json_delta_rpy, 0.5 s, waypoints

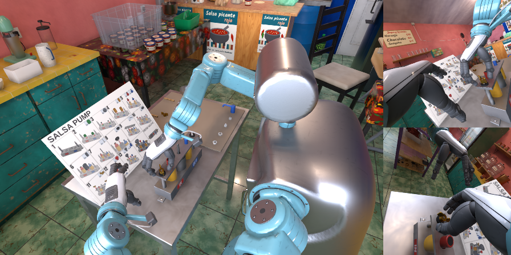R 446 87 142, -1 2 -100, 74 67 1, 38, tips 15 20 124, 21 74 125, 4 73 126. L 488 193 176, 15 -62 -77, -64 53 -56, 96, tips 15 12 123, 21 -106 124, 4 -106 125. Base. Camera 153 509 730, 30 -71 -63, -93 -36 -3

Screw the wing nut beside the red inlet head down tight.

{"right": {"position": {"x": 2.4, "y": 13.7, "z": 2.8}, "rotation": {"roll": 0.1, "pitch": 0.0, "yaw": 0.0}, "thumb": {"thumb_x": 0.2, "thumb_y": -0.4, "thumb_z": -0.1}, "index": {"index_x": -0.1, "index_y": -0.1, "index_z": 0.0}, "middle": {"middle_x": 0.0, "middle_y": -0.1, "middle_z": -0.2}}, "left": {"position": {"x": 0.0, "y": 0.1, "z": 0.0}}, "base": {"forward": -0.1, "left": 0.3, "turn_left": 0.0}}
